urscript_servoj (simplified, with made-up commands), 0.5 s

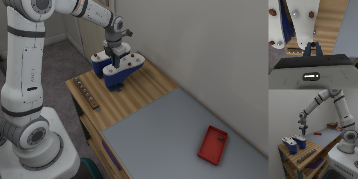R joints -22 20 109 0 51 -167, 512 180 190, 0 0 -100, 15 -99 0, 16. Torso joints 441. Base. Camera 148 -484 810, 40 55 -73, 82 -57 2
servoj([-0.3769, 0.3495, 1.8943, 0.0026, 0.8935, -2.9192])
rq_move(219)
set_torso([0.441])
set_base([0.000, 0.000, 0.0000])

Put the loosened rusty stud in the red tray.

servoj([-0.1239, 0.4103, 1.8400, -0.0055, 0.8892, -2.8915])
rq_move(255)
